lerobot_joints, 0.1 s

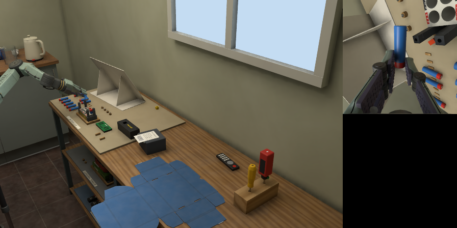R joints -29 108 78 127 -57 -86 22, 707 -275 141, 79 -19 -58, -44 48 -76, 17. Torso joints 562. Base. Camera -481 -1953 980, 69 56 -45, 62 -79 -3
{"j1.pos": -28.7, "j2.pos": 107.9, "j3.pos": 77.7, "j4.pos": 126.8, "j5.pos": -56.9, "j6.pos": -86.0, "j7.pos": 22.3, "grip.pos": 14, "t1.pos": 561.9, "forward.pos": 0.0, "left.pos": 0.0, "turn_left.pos": 0.0}

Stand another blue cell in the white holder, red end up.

{"j1.pos": -29.0, "j2.pos": 108.1, "j3.pos": 80.5, "j4.pos": 132.5, "j5.pos": -44.9, "j6.pos": -85.4, "j7.pos": 35.4, "grip.pos": 9, "t1.pos": 562.1, "forward.pos": 0.0, "left.pos": -0.2, "turn_left.pos": 0.0}
